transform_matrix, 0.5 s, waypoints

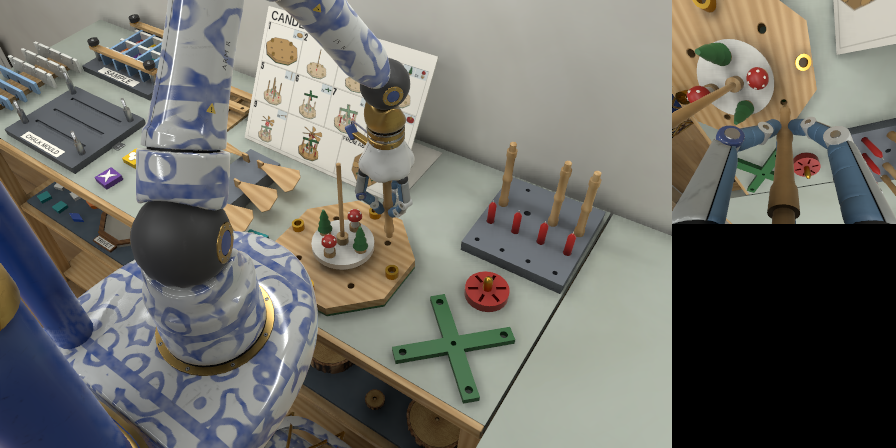R 444 -21 122, -1 0 -100, 70 -71 0, 11, tips 0 -12 146, 12 7 146, -12 7 145. Base. Camera -183 -447 879, 52 46 -72, 60 -80 -8
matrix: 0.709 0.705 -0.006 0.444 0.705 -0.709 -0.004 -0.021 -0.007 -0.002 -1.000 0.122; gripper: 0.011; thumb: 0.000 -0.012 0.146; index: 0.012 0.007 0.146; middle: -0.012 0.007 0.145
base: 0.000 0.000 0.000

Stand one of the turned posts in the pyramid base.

matrix: 0.709 0.705 -0.006 0.443 0.705 -0.709 0.020 -0.020 0.010 -0.019 -1.000 0.102; gripper: 0.000; thumb: 0.000 -0.006 0.143; index: 0.004 0.002 0.141; middle: -0.005 0.003 0.142
